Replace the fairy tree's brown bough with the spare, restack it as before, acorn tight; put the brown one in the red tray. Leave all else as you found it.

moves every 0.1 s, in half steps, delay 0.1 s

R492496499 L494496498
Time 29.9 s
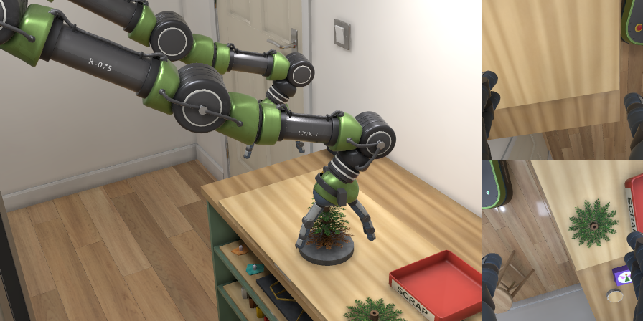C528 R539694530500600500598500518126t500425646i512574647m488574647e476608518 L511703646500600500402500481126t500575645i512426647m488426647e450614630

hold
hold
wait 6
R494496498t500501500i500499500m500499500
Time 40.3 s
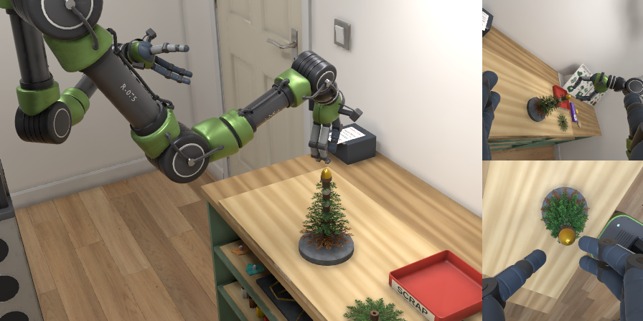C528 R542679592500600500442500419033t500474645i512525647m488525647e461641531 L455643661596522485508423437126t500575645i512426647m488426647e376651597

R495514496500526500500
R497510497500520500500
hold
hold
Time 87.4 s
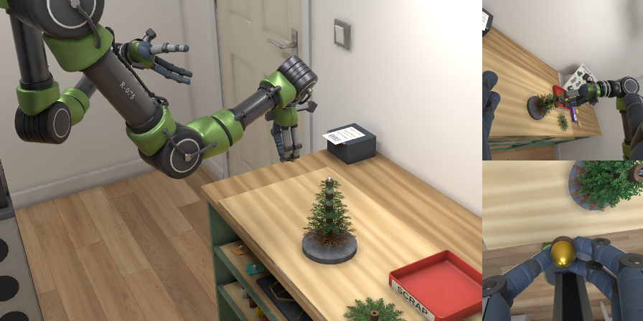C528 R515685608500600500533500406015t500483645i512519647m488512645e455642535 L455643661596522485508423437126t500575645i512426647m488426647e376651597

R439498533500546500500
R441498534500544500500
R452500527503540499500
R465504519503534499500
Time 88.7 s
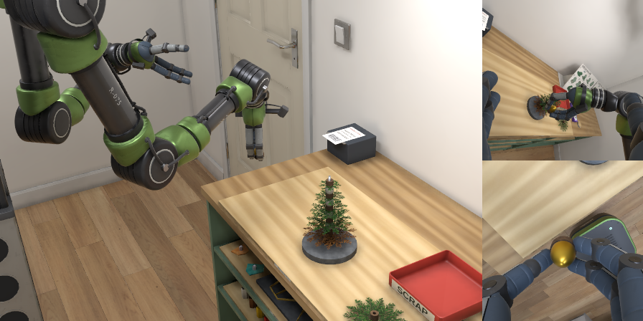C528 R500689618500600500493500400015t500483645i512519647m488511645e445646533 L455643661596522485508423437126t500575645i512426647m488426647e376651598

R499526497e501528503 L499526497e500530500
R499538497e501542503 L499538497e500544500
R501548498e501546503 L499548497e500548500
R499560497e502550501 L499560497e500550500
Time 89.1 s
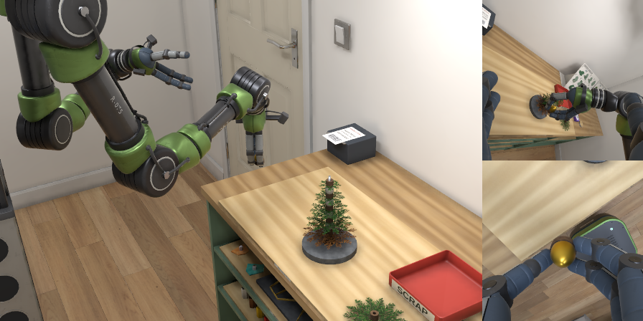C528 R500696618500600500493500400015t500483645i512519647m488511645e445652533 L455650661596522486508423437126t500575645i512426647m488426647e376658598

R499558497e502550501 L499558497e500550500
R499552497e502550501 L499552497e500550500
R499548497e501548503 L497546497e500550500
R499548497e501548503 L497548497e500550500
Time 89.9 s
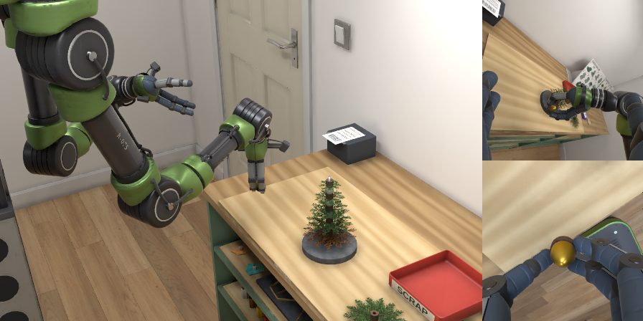C528 R500716618500600500493500400015t500483645i512519647m488511645e445670533 L455670661596522485508423437126t500575645i512426647m488426647e376675597

R499546497e501548503 L499546497e500550500
R499544497e501548503 L499544497e499550502
R499546497e501548503 L499546497e499550502
R498548499e501548503 L499548497e500550500
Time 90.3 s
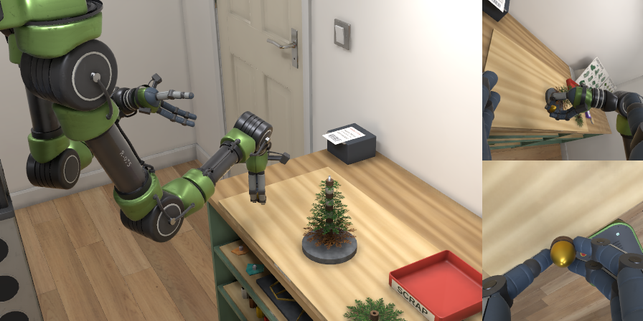C528 R500724618500600500493500400015t500483645i512519647m488511645e445679533 L455678661596522485508423437126t500575645i512426647m488426647e376684597

R498548499e501548503 L499548497e500550500
R499546497e501548503 L499548497e500550500
R499546497e502548501 L499546497e500550500
R499546497e502548501 L499546497e500550500
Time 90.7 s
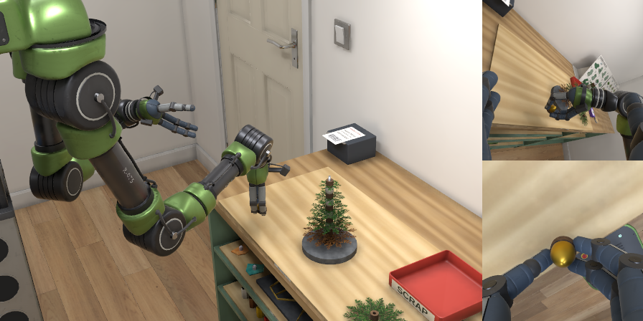C528 R500732618500600500493500400015t500483645i512519647m488511645e445688533 L455687661596522485508423437126t500575645i512426647m488426647e376693597

R499546497e501548503 L499544497e499550502
R499538497e503548503 L499538497e499550502
R499528497e503540503 L499528497e501542503
Rm500498499
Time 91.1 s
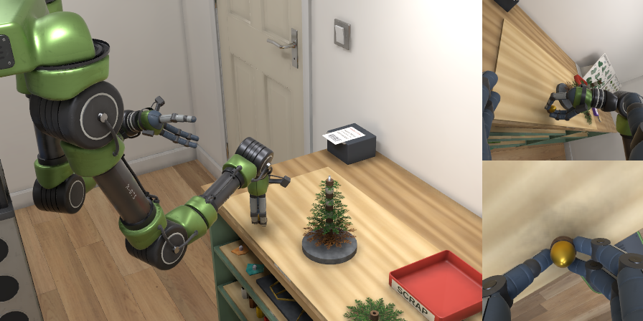C528 R499740618500600500493500400015t500483645i512519647m488511645e445696533 L455694661596522485508423437126t500575645i512426647m488426647e376702597

hold
hold
hold
hold
R501474498
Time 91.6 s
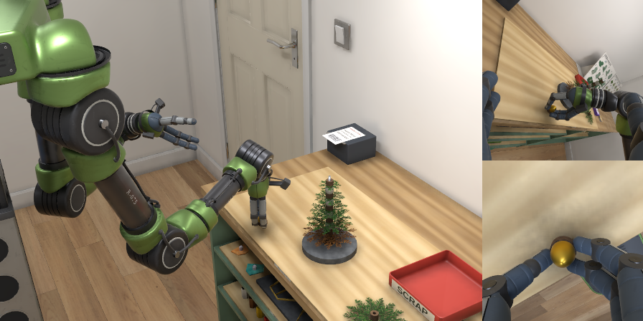C528 R499740618500600500493500400014t500483645i512518647m488510644e445697533 L455694661596522485508423437126t500575645i512426647m488426647e376703598

R501450498
R503442499500500500500
R501460498
R501502498
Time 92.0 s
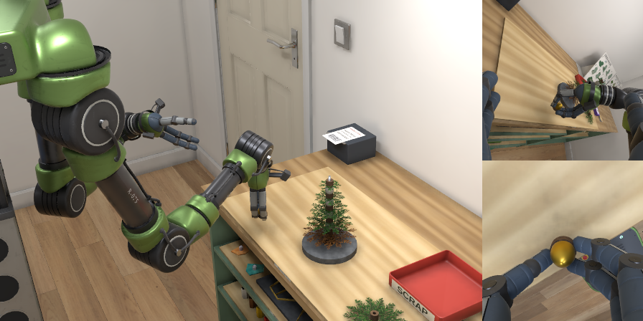C528 R500732618500600500493500400014t500483645i512518647m488510644e447697534 L455694661596522485508423437126t500575645i512426647m488426647e376703597

R500542500
R499562497m500501500
R499560497t500504499i500491497m500501500
R499540497t500501500i500497499m500499500
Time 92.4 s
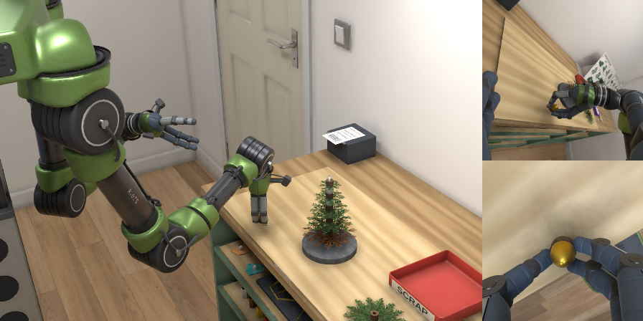C528 R500741618500600500493500400015t500483645i512518647m488511644e446697533 L455694661596522485508423437126t500575645i512426647m488426647e376703597

Rt500499500i500501500m500501500
Rt500498500i500502500m500502500
Rt500497500i500503500m500504500
Rt500496500i500504500m500505500
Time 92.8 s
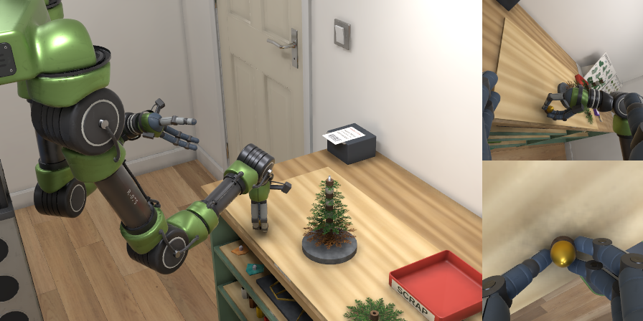C528 R500743618500600500493500400019t500480645i512521647m488512644e446697533 L455694661596522485508423437126t500575645i512426647m488426647e376703597

Rt500494500i500505500m500510501
Ri500503500m500509502
Rm500508502
R499494497
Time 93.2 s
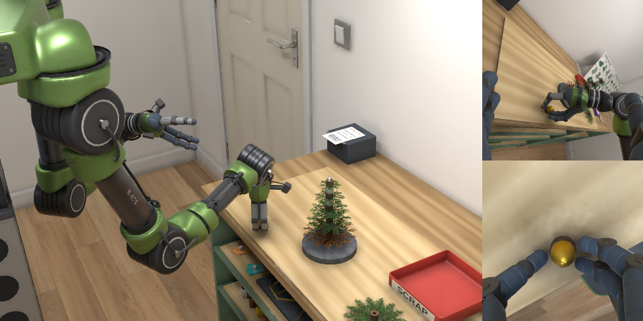C528 R500743618500600500493500400032t500475645i512525647m488523646e446697533 L455694661596522485508423437126t500575645i512426647m488426647e376703597

R499472497m500503501
R501442498
R508406496
R517384489t500503500i500497500m500497500
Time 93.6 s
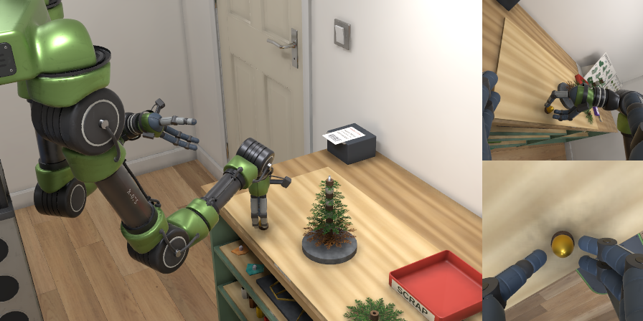C528 R500735618500600500493500400033t500474645i512525647m488524647e446697534 L455694661596522485508423437126t500575645i512426647m488426647e376703597

R533374480500506500500t500503499i500496499m500497499
R550380469499510502500t500503500i500497500m500497500
R565386462499514502500t500502499i500497499m500498499
R571392456500514500500t500500501i500499500m500499500
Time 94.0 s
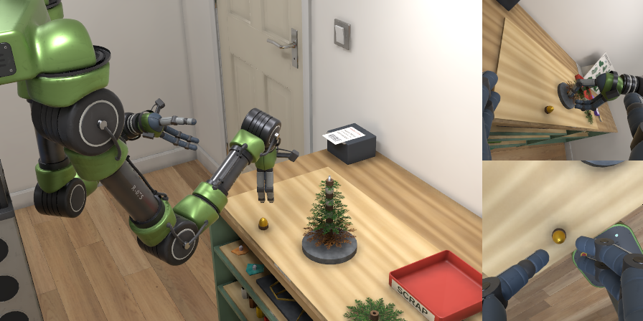C528 R508713613500600500488500401027t500478645i512521647m488521646e453694538 L455695661596522485508423437126t500575645i512426647m488426647e376703597

R577396453498516499500
R579400452498516499500i500501500
R587408448500518500500
R593420444500518500500
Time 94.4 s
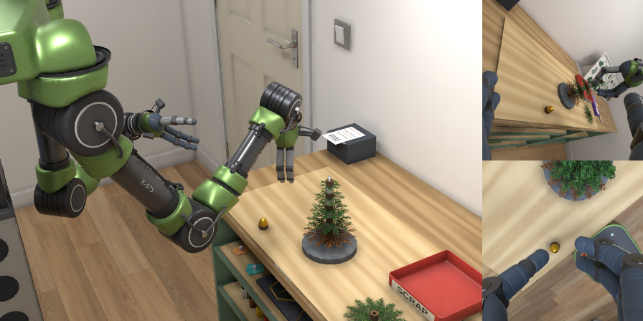C528 R522695605500600500478500402027t500477646i512521646m488521646e464688541 L455694661596522485508423437126t500575645i512426647m488426647e376703597

R598440442500518500500
R595458443500518500500
R579478452500514500500
R558488464498510499500
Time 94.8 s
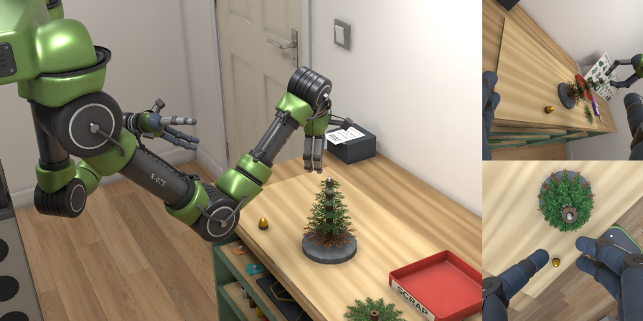C528 R539687595499600500468500405027t500477646i512522646m488521646e475682540 L455695661596522485508423437126t500575645i512426647m488426647e376703597

R531494479
hold
R501498498501502498500
hold
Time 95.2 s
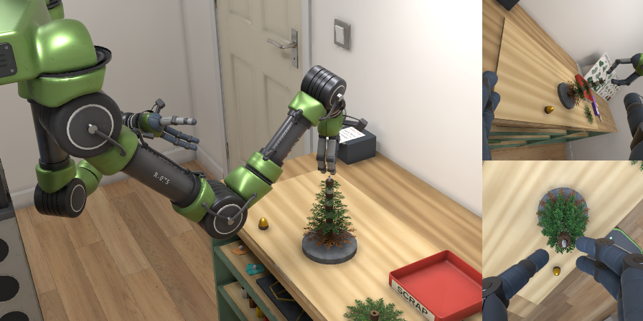C528 R543686593500600500465499406027t500477646i512522646m488521646e478680539 L455694661596522485508423437126t500575645i512426647m488426647e376703597

hold
R496520499
R496540499500498500500t500505499i500496500m500497500
R496552499t500506499m500496500
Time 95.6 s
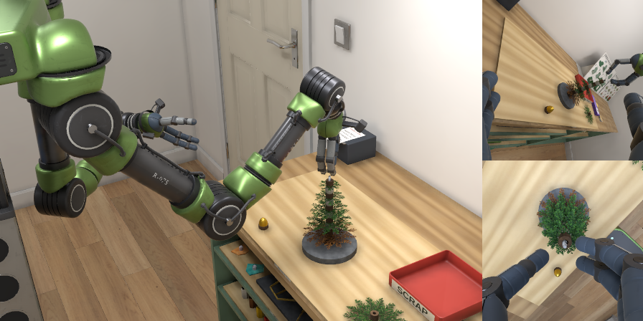C528 R543690593500600500465500406026t500478646i512521646m488521646e476682538 L455695661596522485508423437126t500575645i512426647m488426647e376703597

R498546499t500506500i500495500m500496500
R498530499t500504500i500495500m500496500
Rt500504500i500495500m500496500
Rt500505500i500495500m500496500
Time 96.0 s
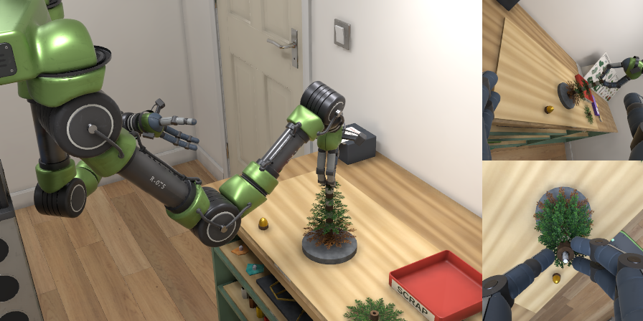C528 R543696593500600500466500406013t500485645i512515646m488515646e474684537 L455694661596522485508423437126t500575645i512426647m488426647e376703597

Ri500496500m500496500
Rt500505500i500495500m500496500
Rt500499500i500500501m500496500
Ri500501500m500495500
Rt500504499i500498499m500499500
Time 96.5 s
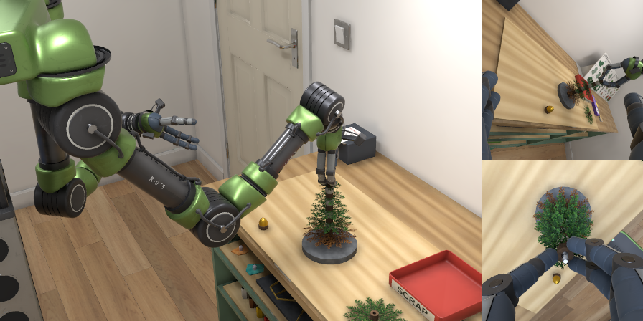C528 R543696593500600500466500406009t500486646i512513647m488512647e474684537 L455694661596522485508423437126t500575645i512426647m488426647e376703597

Rt500508497i500496498m500498499
Ri500495498
Rt500506498
Rt500504499i500496499
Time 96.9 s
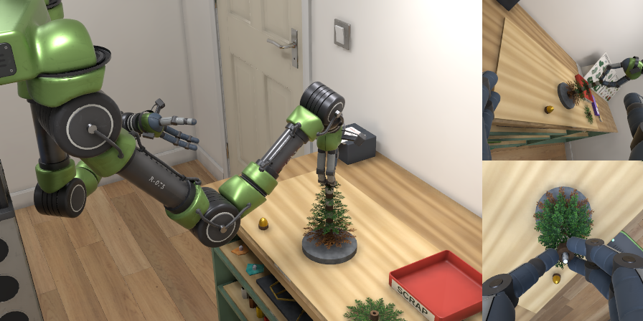C528 R543696593500600500466500406007t500488645i512513646m488512647e474684537 L455695661596522485508423437126t500575645i512426647m488426647e376703597

R499496497t500505498i500495498m500496498
R499474497
R499450497
R501436496i500495499
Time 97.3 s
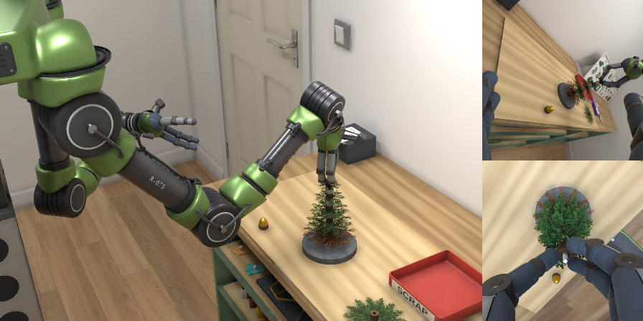C528 R543692593500600500466500406007t500488645i512513646m488512646e475683538 L455694661596522485508423437126t500575645i512426647m488426647e376703597

R510442489
R528462476500504500500
R548486460500508500500
R564520447500510500500
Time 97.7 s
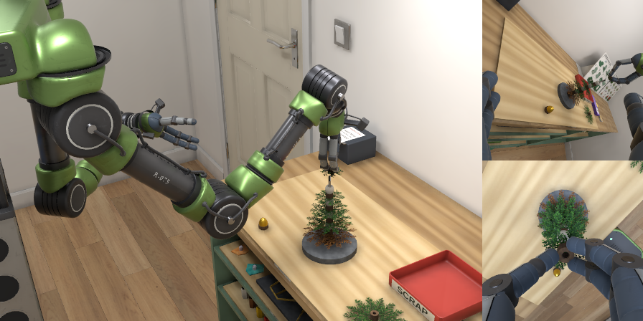C528 R546685591500600500465500406007t500488645i512513647m488512646e480679538 L455694661596522485508423437126t500575645i512426647m488426647e376703597

R572552441500510500500
R567582444500510500500
R558604451500510500500
R546618461501508498500
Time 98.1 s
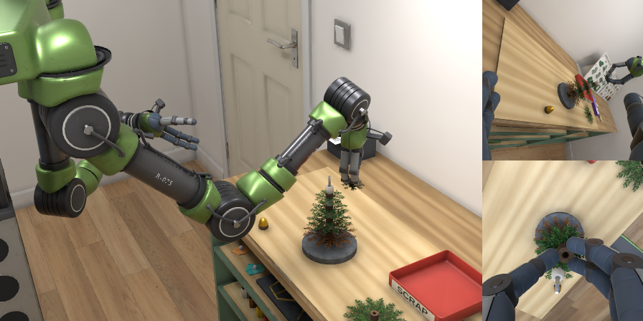C528 R559695581499600500459499409007t500488645i512513647m488512646e482680532 L455694661596522485508423437126t500575645i512426647m488426647e376703597

R537624469501508498500
R530626475
R523630478
R516628485
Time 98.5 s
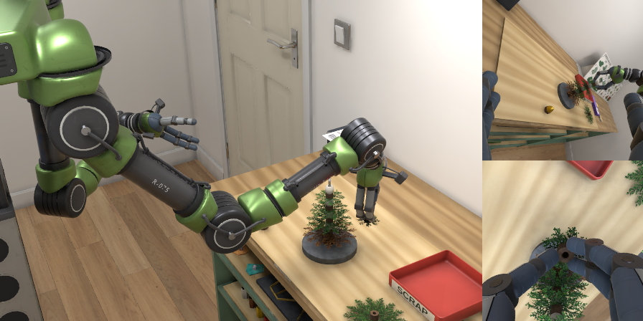C528 R566720575499600500455500411007t500488645i512513647m488512646e480683528 L455694661596522485508423437126t500575645i512426647m488426647e376703597

R508620490
R501598496
R499572497t500504499i500496498m500497499
R498542499t500501500i500499500m500499500
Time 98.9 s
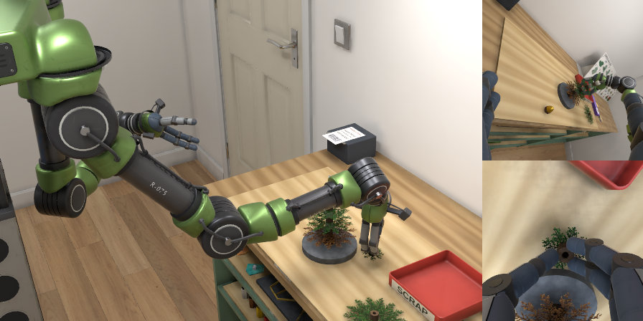C528 R567738574499600500455500411007t500488645i512513647m488512646e479684527 L455694661596522485508423437126t500575645i512426647m488426647e376703597

Rt500499500i500501500m500501500
Rt500498500i500502500m500502500
Rt500497500i500504500m500504500
Rt500496500i500505500m500505500
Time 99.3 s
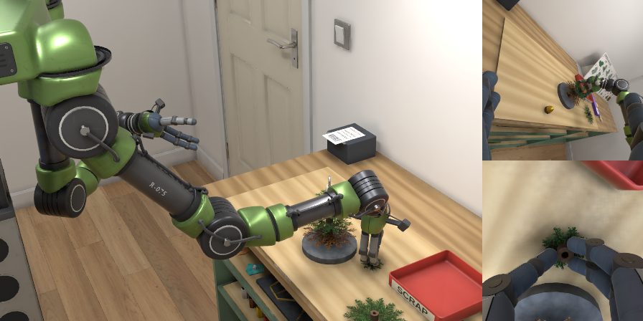C528 R567742574500600500455500411012t500485646i512515647m488514646e478684527 L455694661596522485508423437126t500575645i512426647m488426647e376703597

Rt500492500i500508500m500508500
Ri500506500m500506500
hold
R498494499t500497500i500502500m500503500
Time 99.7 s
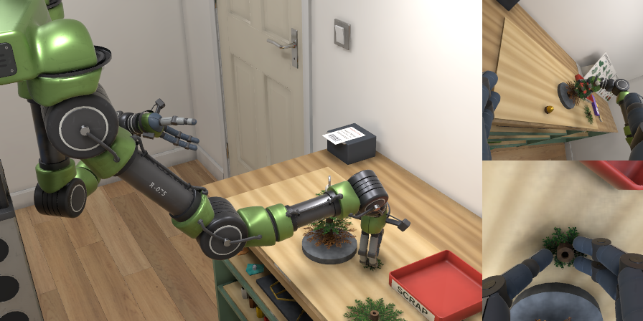C528 R567742574500600500455500411025t500479646i512521647m488520646e478684527 L455694661596522485508423437126t500575645i512426647m488426647e376703597

R498472499
R498442499
R496406501
R490382503
